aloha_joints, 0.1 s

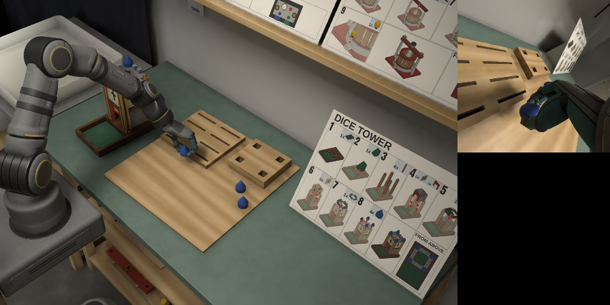R joints -30 37 -24 107 -40 35 108, 508 -22 66, 0 0 -100, 45 -89 0, 22, tips 12 21 104, 20 56 105, 5 55 105. Torso joints 578. Base. Camera -201 -939 1119, 51 53 -68, 71 -70 0
[-0.530, 0.643, -0.422, 1.875, -0.698, 0.603, 1.876, 0.27, 0.012, 0.021, 0.104, 0.020, 0.056, 0.105, 0.005, 0.055, 0.105, 0.578, 0.000, 0.000, 0.000]

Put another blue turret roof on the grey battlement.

[-0.577, 0.498, -0.368, 1.809, -0.655, 0.788, 1.749, 0.09, 0.014, 0.038, 0.100, 0.018, 0.046, 0.102, 0.005, 0.048, 0.102, 0.578, 0.000, 0.000, 0.000]
